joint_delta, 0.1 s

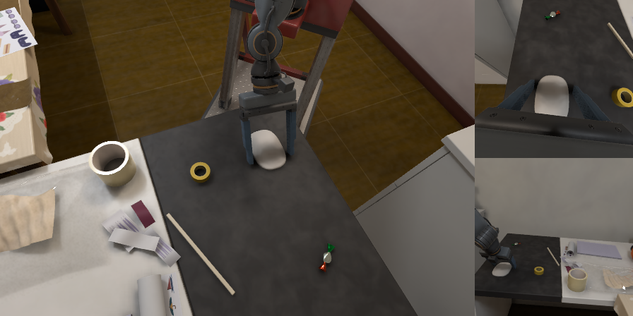R joints -7 15 132 -97 -17 -109, 640 143 17, 45 35 -82, 61 -79 0, 101. Torso joints 402. Camera 1018 157 634, -47 -13 -87, -37 93 6

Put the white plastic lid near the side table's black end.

R498484498448502554460
